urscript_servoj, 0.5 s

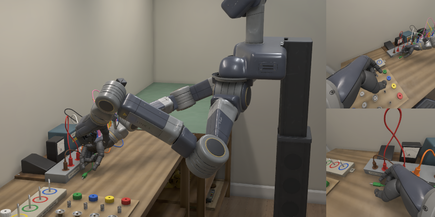R joints 13 64 -88 65 44 -30 82, 615 112 36, 0 66 -75, 100 0 0, 15, tips 15 26 124, 15 69 126, 6 43 74, -10 40 66, -21 39 59. L joints 80 70 -53 80 98 -91 -3, 458 401 232, -9 -49 -87, -99 17 0, 14, tips 14 -26 124, 15 -67 125, 7 -43 74, -10 -40 66, -21 -39 60. Torso joints 586. Base. Camera -70 1728 681, 23 -94 -24, -97 -24 0
servoj([0.2183, 1.1151, -1.5413, 1.1318, 0.7693, -0.5219, 1.4294]) # right
rq_move(215) # right
set_thumb([0.015, 0.026, 0.124]) # right
set_index([0.015, 0.069, 0.126]) # right
set_middle([0.006, 0.043, 0.074]) # right
set_ring([-0.010, 0.040, 0.066]) # right
set_little([-0.021, 0.039, 0.059]) # right
servoj([1.3939, 1.2299, -0.9188, 1.4040, 1.7101, -1.5887, -0.0539]) # left
rq_move(219) # left
set_thumb([0.014, -0.026, 0.124]) # left
set_index([0.015, -0.067, 0.125]) # left
set_middle([0.007, -0.043, 0.074]) # left
set_ring([-0.010, -0.040, 0.066]) # left
set_little([-0.021, -0.039, 0.060]) # left
set_torso([0.586])
set_base([0.000, 0.000, 0.0000])

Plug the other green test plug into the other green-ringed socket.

servoj([0.1586, 1.1185, -1.5409, 1.1010, 0.6307, -0.5735, 1.5241]) # right
rq_move(239) # right
set_thumb([0.015, 0.031, 0.124]) # right
set_index([0.016, 0.064, 0.125]) # right
servoj([1.3936, 1.2303, -0.9186, 1.4028, 1.7104, -1.5892, -0.0545]) # left
set_thumb([0.015, -0.026, 0.124]) # left
set_index([0.014, -0.067, 0.125]) # left
set_ring([-0.010, -0.041, 0.066]) # left
set_base([0.000, 0.000, -0.0001])
